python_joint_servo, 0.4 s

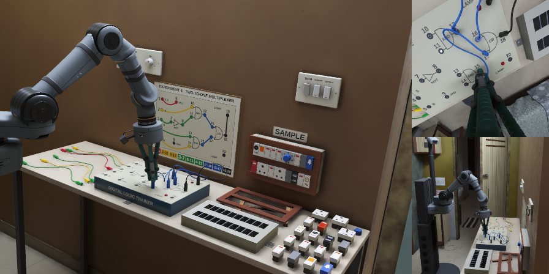R joints 55 -36 42 108 -19 29 -28, 513 -281 90, 7 -12 -99, 19 -97 13, 6. Torso joints 773. Base. Camera -688 -1132 682, 84 46 -28, 49 -87 7
arm.servo_j([0.957, -0.620, 0.725, 1.878, -0.329, 0.515, -0.486])
arm.gripper.move(0.006)
torso.move(0.773)
base.move(0.000, 0.000, 0.000)

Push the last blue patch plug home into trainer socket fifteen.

arm.servo_j([0.951, -0.612, 0.755, 1.864, -0.327, 0.515, -0.489])
arm.gripper.move(0.000)
torso.move(0.771)
